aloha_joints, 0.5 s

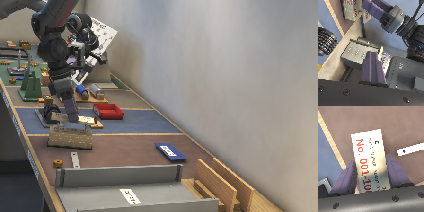R joints 122 11 -125 131 -65 -9 37, 395 -112 100, 36 -14 -92, -26 -96 4, 55. L joints 94 48 -106 97 -42 66 -52, 413 97 187, -54 -77 -34, -20 -28 94, 0. Torso joints 478. Base. Camera -3 -1485 577, 43 86 -28, 90 -40 15
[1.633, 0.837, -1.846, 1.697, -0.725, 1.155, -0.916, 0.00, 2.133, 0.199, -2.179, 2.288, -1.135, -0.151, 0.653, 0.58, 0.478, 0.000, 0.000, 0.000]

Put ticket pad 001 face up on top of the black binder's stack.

[1.633, 0.837, -1.846, 1.697, -0.726, 1.155, -0.916, 0.00, 2.102, 0.195, -2.196, 2.273, -1.124, -0.177, 0.644, 0.48, 0.478, 0.000, 0.000, 0.000]
